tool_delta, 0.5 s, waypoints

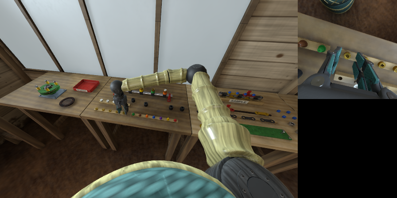R -203 628 536, -1 100 1, -98 -1 19, 44. Head -22 43. Camera 671, 0 69 73, 100 0 0

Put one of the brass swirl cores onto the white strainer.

R501500513500500499500
